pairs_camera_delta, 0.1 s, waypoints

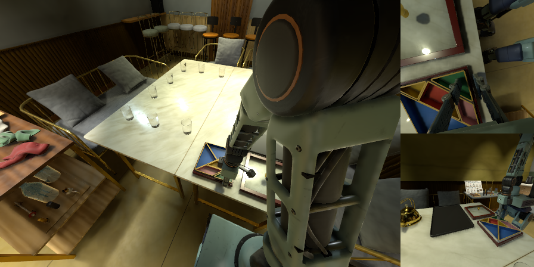R 125 226 653, 1 67 75, -34 71 -62, 35. Base. Camera 677, 0 -67 -74

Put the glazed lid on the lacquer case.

position x=+0 y=+0 z=+0 rotation rx=+0.0 ry=+0.0 rz=-0.1 grip=+9 | base forward=+0 left=+0 turn_left=+0.0
